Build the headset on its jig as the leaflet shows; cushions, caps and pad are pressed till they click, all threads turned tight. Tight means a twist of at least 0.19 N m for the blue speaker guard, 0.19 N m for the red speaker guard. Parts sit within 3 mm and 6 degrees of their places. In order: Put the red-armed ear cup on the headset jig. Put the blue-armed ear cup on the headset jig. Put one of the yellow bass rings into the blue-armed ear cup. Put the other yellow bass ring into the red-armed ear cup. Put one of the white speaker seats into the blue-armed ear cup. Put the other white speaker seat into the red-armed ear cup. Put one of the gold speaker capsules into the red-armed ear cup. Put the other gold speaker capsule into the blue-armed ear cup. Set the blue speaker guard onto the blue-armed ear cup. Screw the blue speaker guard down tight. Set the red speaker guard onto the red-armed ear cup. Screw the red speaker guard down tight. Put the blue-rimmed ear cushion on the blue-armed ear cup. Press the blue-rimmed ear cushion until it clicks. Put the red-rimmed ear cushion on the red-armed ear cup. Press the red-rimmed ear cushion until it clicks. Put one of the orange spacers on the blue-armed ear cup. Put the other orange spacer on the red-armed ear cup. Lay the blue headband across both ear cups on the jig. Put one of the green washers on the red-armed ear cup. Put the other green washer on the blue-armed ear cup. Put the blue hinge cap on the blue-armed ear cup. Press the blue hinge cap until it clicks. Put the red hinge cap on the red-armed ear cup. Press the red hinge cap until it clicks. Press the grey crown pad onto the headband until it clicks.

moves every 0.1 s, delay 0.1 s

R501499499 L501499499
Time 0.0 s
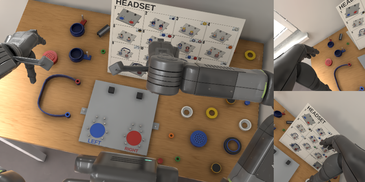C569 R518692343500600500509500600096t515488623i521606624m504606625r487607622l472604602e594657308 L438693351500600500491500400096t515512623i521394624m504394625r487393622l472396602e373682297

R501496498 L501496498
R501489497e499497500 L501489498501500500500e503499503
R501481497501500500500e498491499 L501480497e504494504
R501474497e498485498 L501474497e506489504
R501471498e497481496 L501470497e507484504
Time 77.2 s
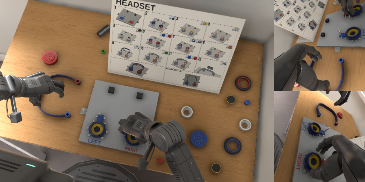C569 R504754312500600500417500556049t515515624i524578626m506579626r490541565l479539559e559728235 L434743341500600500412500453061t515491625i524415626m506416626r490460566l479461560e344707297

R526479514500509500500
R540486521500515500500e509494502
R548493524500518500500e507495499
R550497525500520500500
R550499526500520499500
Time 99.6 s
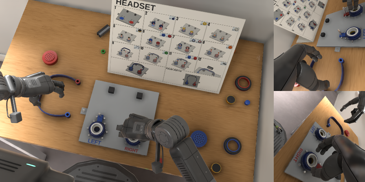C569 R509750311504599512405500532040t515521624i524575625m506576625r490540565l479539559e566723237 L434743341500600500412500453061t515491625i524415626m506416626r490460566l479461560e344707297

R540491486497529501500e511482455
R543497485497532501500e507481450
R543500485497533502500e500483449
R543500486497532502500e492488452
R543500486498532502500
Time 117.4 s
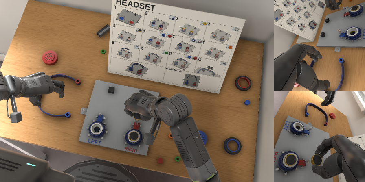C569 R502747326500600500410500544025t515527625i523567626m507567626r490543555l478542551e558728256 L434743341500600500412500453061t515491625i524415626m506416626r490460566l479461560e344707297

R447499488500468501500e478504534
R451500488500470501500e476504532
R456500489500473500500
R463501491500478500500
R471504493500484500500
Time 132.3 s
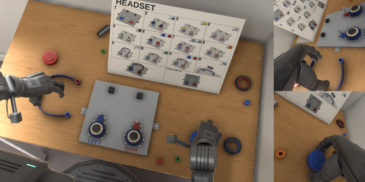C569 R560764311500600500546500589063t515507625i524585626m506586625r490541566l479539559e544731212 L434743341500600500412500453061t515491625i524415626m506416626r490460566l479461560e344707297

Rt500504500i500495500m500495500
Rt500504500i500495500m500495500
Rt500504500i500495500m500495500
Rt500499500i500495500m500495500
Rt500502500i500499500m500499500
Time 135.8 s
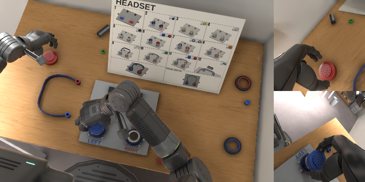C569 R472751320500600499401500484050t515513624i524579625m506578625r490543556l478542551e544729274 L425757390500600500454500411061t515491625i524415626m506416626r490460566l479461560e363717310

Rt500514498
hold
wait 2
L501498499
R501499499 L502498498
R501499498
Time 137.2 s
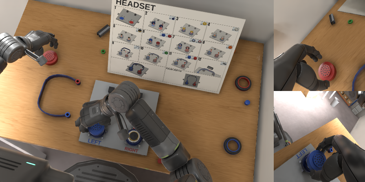C569 R472753319500600499401500484050t515513624i524578625m506578625r490543556l478542551e545729273 L425757390500600500454500411061t515491625i524415626m506416626r490460566l479461560e363717310

R500504499
R501504499
R501504499
R501504500
R501504500
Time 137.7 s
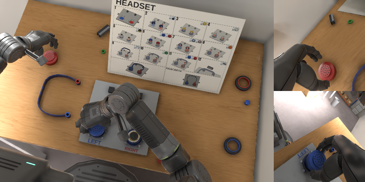C569 R472755319500600499401500484050t515513624i524578625m506578625r490543556l478542551e545730273 L425757390500600500454500411061t515491625i524415626m506416626r490460566l479461560e363717310

R501504499
R500503499
R500502499
hold
R501500500501500500500
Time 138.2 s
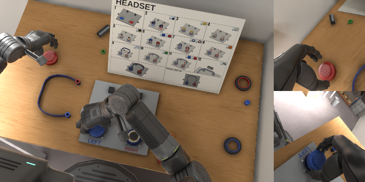C569 R472757319500600499401500484050t515513624i524578625m506578625r490543556l478542551e545730272 L425757390500600500454500411061t515491625i524415626m506416626r490460566l479461560e363717310

R501500500
hold
hold
R501499499500519500500
R500499499500539500500e498514465
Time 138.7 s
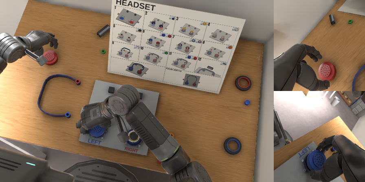C569 R472757319500600500400500493050t515513624i524578625m506578625r490543556l478542551e545731270 L425757390500600500454500411061t515491625i524415626m506416626r490460566l479461560e363717310

R500498499500549500500
R500498499500550500500
R500498500501550500500e474517457
R500499500501550500500t502515499m500492499
R500499500500550500500
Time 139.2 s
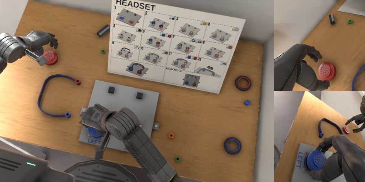C569 R472757319500600500430500571050t514513624i524578625m506578625r490543556l478542551e535739248 L425757390500600500454500411061t515491625i524415626m506416626r490460566l479461560e363717310

R501499500500547500500e470508479
R501499500500531499500e487503495
hold
R500499500500502500500
R500499500
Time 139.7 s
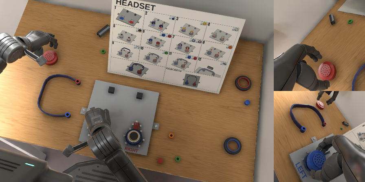C569 R472757319500600500468500595050t514513624i524578625m506578626r490543556l478542551e527741243 L425757390500600500454500411061t515491625i524415626m506416626r490460566l479461560e363717310

hold
hold
R501499500500499500500t502512499i500494500m500494499
R501499501500495500500t501504500i500498500m500498500
R501500501500478500500t500499500i500501500m500501500
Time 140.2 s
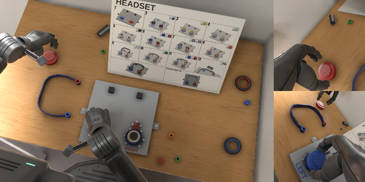C569 R472757319500600500467500594051t515513625i524578625m506578626r490543556l478542551e528741244 L425757390500600500454500411061t515491625i524415626m506416626r490460566l479461560e363717310

R501500500500460500500t499499500i500501500m500501500
R502500500500450500500t499499500i500502500m500502500
R501499500500448501500t499498500i500503500m500502500
R501499500499448501500t499496500i500505500m500506500r500499501l500499501
R501499499499448501500t500497500m500505500r501497503e518479543
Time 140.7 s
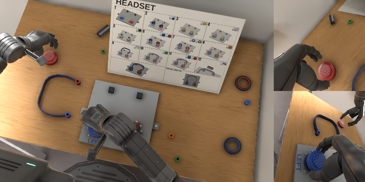C569 R472757319501600500413500548057t515510625i524581625m506581626r490543556l478542551e548732261 L425757390500600500454500411061t515491625i524415626m506416626r490460566l479461560e363717310

R501499499500447500500t500499500r500498506l500499504
R501499499500447501500r500500505l501499503
R501499500499448501500r500500504l501499506
R500499500499448500500
R500499499500448500500t501501500r500500502l500499504
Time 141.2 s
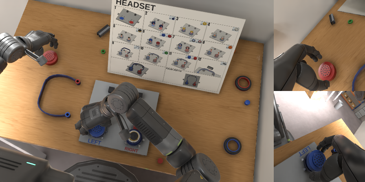C569 R472757319500600500412500452062t514508625i524584625m506585626r490540563l479539557e547723283 L425757390500600500454500411061t515491625i524415626m506416626r490460566l479461560e363717310

R501499499500451500500r500500502l500500502
R501498499499468500500r500500502
Rr500500502
R501499499500498500500
hold
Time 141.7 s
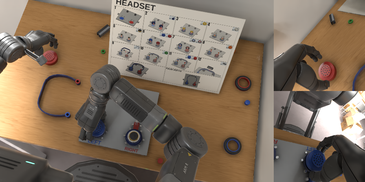C569 R472757319500600500443500417061t515508625i524584625m506585626r490540565l478539559e540718293 L425757390500600500454500411061t515491625i524415626m506416626r490460566l479461560e363717310

hold
R501500499500502500500t500504500i500495500m500495500
R501500499500503500500
R501499499500505500500t500504500i500495500m500495500
R500499499500509500500t500504500i500495500m500494500
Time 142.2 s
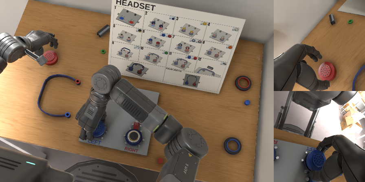C569 R472757319500600500440500420054t515512625i524580625m506581626r490540566l478539559e541719293 L425757390500600500454500411061t515491625i524415626m506416626r490460566l479461560e363717310

R500499499501524500500t500499500i499500500m500494500
R501500499501540500500m500498500
R502500499500549500500t501505500i499498500m500498499
R501499499500550501500t501513499i500494499m500496498r500500497l501500498
R501499499501551501500t501516498i500492499m500492497
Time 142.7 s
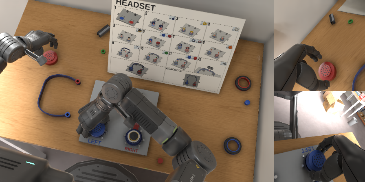C569 R472757319501600500407500464052t515512625i523580626m506579626r490540566l478539559e549724278 L425757390500600500454500411061t515491625i524415626m506416626r490460566l479461560e363717310

R500499499500550500500t501514498m500492498r500500497l501500497
R500499500500550500500t501515498i499491499m500491498r500500497
R500499500500551500500t502514498l501500498
R501499499501551500500r500500497l500500498e479522459
R500499500501551500500
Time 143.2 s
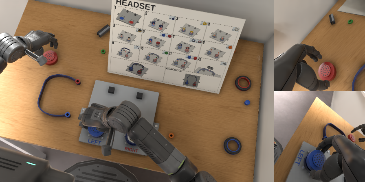C569 R472757319500600500414500550050t514513624i524578625m506578625r490540561l479539556e548733258 L425757390500600500454500411061t515491625i524415626m506416626r490460566l479461560e363717310

R500499500500550500500i499492499r500501497l500500498
R501499500500547500500
R501499499500531500500t502515498r500501498l500501498
R500499499500514499500
R500500500r499501498l500501498
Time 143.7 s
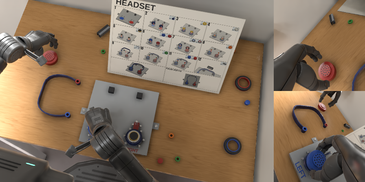C569 R472757319499600500469500595050t515513624i524578625m506578625r490541558l479540552e532741246 L425757390500600500454500411061t515491625i524415626m506416626r490460566l479461560e363717310

hold
hold
Rr500502499l500501499
Rt501512499i499494499m500494499r500501500
R501499500500499500500t500504500i500498500m500498500
R501499500500495500500t500499500i500501500m500501500r500499500l500499501
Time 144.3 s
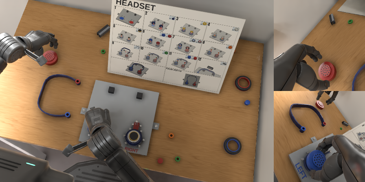C569 R472757319500600500468500595051t515512624i524578625m506578625r490543556l478542551e531741246 L425757390500600500454500411061t515491625i524415626m506416626r490460566l479461560e363717310

R501500500500478500500t500499500i500501500m500501500r500499500
R501500499500460500500t500498500i500502500m500502500
R501499500500450500500t500498500i500503500m500502500
R501499500499448501500t500496500i500505500m500505500r500499501l501500501
R501499500499447501500t500498500r500499502l501500503
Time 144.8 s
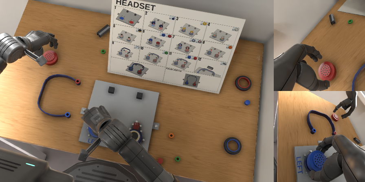C569 R472757319501600500417501556058t515509624i524582625m506582625r490542556l478540552e548733259 L425757390500600500454500411061t515491625i524415626m506416626r490460566l479461560e363717310

R501499500499448501500i500503500r500499506l501499503e516477541
R501499499500448501500t500501500l501499506
R500499499500447501500
R501499499499447500500r500500502
R500498499499448500500r500500502l500500502
